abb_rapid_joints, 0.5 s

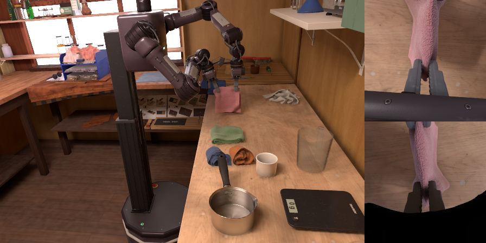R joints 40 8 -84 107 61 -111 25, 403 63 1034, 37 -1 -93, 0 -100 1, 9. L joints 104 15 -121 88 -64 15 -17, 503 64 1036, -1 0 -100, 0 100 0, 10. Torso joints 874. Base. Camera 404 -1392 1514, -13 90 -42, 99 11 -7
T_ROB_R: MoveAbsJ [39.8,8.3,-84.3,106.6,60.8,-111.0,24.7], vmax, fine, tool0;
T_ROB_R: g_MoveTo 9.2;
T_ROB_L: MoveAbsJ [104.3,15.0,-120.7,88.3,-63.6,14.9,-17.3], vmax, fine, tool0;
T_ROB_L: g_MoveTo 10.4;
Set_torso [874.3];
Set_base [0.0,0.0,0.0];

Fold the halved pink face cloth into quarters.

T_ROB_R: MoveAbsJ [35.3,8.2,-83.2,104.6,62.0,-106.2,22.2], vmax, fine, tool0;
T_ROB_R: g_MoveTo 4.6;
T_ROB_L: MoveAbsJ [102.2,13.9,-123.1,87.2,-60.4,12.6,-16.5], vmax, fine, tool0;
T_ROB_L: g_MoveTo 5.4;
Set_base [0.0,0.1,0.0];
